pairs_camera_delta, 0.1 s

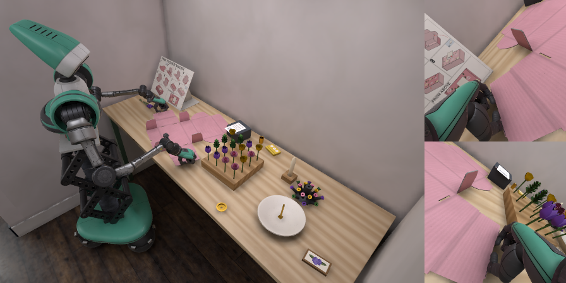R -139 127 1441, 1 77 64, 93 -25 29, 7, tips 17 31 107, 17 64 109, 6 43 74, -9 40 66, -21 39 59. L -371 -218 1859, 1 76 65, -92 26 -29, 6, tips 16 -32 107, 18 -63 108, 7 -43 74, -10 -40 66, -22 -39 60. Base. Camera 1026, -1 -77 -64

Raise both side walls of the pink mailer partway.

R: position x=-4 y=-19 z=-4 rotation rx=+0.2 ry=-0.4 rz=-0.1 grip=-1 thumb thumb_x=+0 thumb_y=+0 thumb_z=-1 index index_x=+1 index_y=-1 index_z=-1 middle middle_x=+0 middle_y=+0 middle_z=-1 ring ring_x=+0 ring_y=+0 ring_z=-1 little little_x=+0 little_y=+0 little_z=+0 | L: position x=+4 y=-8 z=-18 rotation rx=-0.4 ry=+0.3 rz=+0.1 grip=-1 thumb thumb_x=+2 thumb_y=+0 thumb_z=-1 index index_x=+0 index_y=+0 index_z=+0 middle middle_x=+0 middle_y=+0 middle_z=+0 ring ring_x=+0 ring_y=+0 ring_z=+0 little little_x=+0 little_y=+0 little_z=-1 | base forward=+0 left=+0 turn_left=+0.0
